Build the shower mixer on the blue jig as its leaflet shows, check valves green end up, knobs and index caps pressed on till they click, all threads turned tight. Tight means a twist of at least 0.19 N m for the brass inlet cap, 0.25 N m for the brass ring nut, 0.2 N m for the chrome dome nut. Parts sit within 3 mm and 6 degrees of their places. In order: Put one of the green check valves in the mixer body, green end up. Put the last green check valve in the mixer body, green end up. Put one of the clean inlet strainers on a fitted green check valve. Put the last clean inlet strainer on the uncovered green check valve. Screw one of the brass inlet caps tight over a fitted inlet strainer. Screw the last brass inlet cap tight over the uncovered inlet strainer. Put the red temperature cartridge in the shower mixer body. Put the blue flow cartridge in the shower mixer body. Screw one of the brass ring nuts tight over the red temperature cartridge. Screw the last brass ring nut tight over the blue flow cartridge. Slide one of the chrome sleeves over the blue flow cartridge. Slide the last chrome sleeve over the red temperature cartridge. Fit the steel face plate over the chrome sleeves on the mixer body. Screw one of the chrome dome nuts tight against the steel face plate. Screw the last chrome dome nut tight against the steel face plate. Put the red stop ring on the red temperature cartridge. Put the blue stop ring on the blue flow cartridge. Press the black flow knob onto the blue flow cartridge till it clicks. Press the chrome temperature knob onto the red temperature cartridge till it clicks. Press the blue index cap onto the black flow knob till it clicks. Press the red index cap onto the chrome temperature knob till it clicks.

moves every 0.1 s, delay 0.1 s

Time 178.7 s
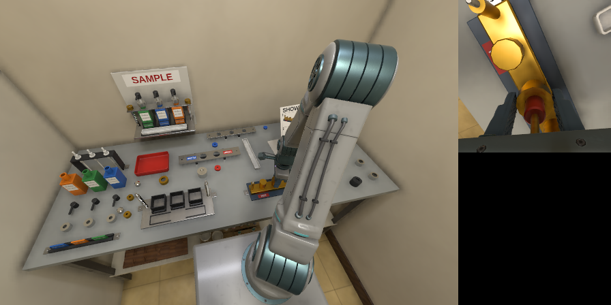C549 R554670356500600501525499597044e547533317 E488549

R501500499499556500500
R501500499499556500500
R501500499499556500500
R500500498499556500500
R500500498499557500500
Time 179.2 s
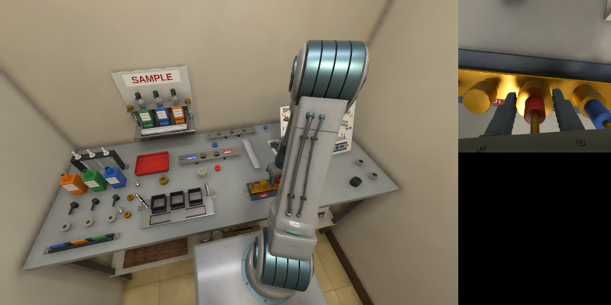C549 R554670356500600501596500529044e539533319 E488549

R500500498499557500500
R500500498499556500500e479504506
R500500498499556500500
R500500498500557500500
R500500498500557500500
